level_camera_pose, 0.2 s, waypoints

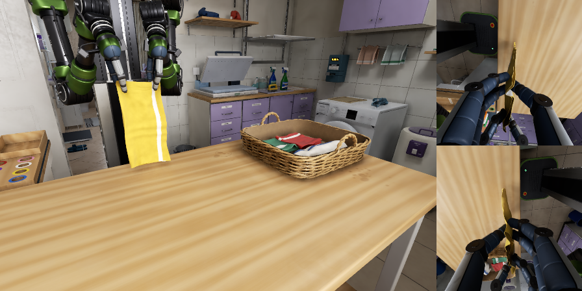R -302 86 734, 14 98 13, -52 -4 85, 0, tips 0 -5 147, 12 6 147, -12 6 148. L -215 85 787, -15 99 -5, 52 3 -85, 0, tips 0 5 147, 12 -8 148, -12 -6 147. Base. Camera 1263, 0 36 93, 100 0 0
R425522434514598513448496585000t500500500i500500500m500500500 L446521447485599495552503415000t500500500i500500500m500500500 B500500500

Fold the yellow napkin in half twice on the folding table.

R425524433514598514448496585000t500519490i500487494m500485493 L447524446484599496552505415000t500481489i500517492m500513494
